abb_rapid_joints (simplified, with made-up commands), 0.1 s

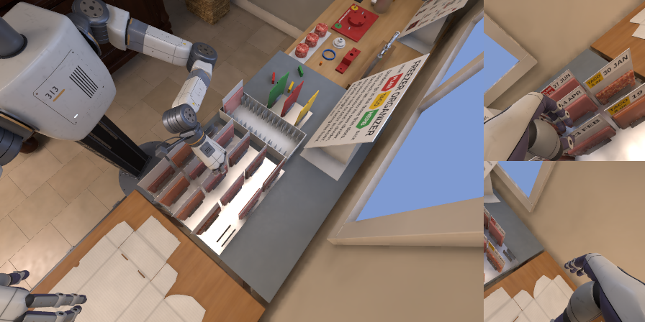R joints 107 78 -61 108 -91 100 -151, 450 -401 465, 0 0 -100, 100 0 0, 96, tips 15 -12 123, 21 106 124, 4 106 125, -13 107 122, -28 104 102. L joints 63 20 -66 105 37 -88 54, 549 -16 174, 0 0 -100, -95 30 0, 13, tips 15 -33 124, 24 -61 126, 6 -60 126, -10 -41 66, -21 -39 59. Torso joints 709. Base. Camera 730 -208 906, -12 33 -94, 93 37 1
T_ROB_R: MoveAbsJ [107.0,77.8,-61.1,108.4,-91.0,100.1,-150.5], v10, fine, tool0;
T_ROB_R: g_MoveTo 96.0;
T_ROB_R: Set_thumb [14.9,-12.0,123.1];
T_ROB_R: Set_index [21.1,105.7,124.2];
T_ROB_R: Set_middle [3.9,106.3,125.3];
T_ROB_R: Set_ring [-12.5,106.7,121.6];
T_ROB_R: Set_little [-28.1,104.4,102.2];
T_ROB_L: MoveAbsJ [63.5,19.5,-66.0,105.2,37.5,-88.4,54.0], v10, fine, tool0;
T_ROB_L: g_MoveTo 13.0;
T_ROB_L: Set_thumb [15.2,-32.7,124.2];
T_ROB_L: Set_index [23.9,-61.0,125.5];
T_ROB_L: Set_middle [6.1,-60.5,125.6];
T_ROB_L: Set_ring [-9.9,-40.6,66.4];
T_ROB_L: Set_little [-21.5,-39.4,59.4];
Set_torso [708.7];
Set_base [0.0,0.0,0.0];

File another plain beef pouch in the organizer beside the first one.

T_ROB_L: MoveAbsJ [61.6,19.9,-67.0,104.4,35.6,-86.1,53.9], v150, fine, tool0;
T_ROB_L: g_MoveTo 3.9;
T_ROB_L: Set_thumb [15.2,-35.9,124.2];
T_ROB_L: Set_index [23.9,-55.0,125.6];
T_ROB_L: Set_middle [6.0,-54.5,125.6];
T_ROB_L: Set_ring [-9.9,-40.7,66.5];
T_ROB_L: Set_little [-20.9,-39.5,58.8];
